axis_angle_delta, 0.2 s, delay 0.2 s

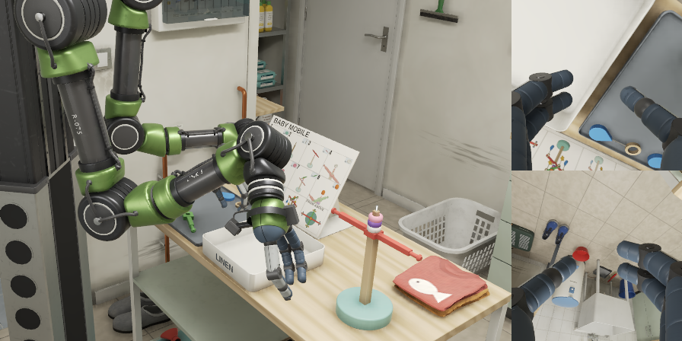R 513 -376 377, 35 -15 -92, 19 98 -9, 38, tips 0 -28 145, 12 27 147, -12 27 146. L 296 367 133, 12 -2 -99, -93 36 -12, 44, tips 0 31 145, 12 -30 147, -12 -31 147. Base. Camera 549 -1253 964, -11 91 -40, 99 13 3

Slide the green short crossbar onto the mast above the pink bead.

right position: 0.0 0.0 0.0; rotation: -0.92 0.28 -0.29 0.1; gripper: 3.8; thumb: 0.0 0.0 0.0; index: 0.0 -0.1 0.0; middle: 0.0 0.0 0.0
left position: -10.5 7.8 -5.4; rotation: -0.03 0.17 0.98 28.5; gripper: 4.5; thumb: 0.0 0.0 0.1; index: 0.0 0.0 0.0; middle: 0.0 0.0 0.0
base: 0.0 0.0 0.0
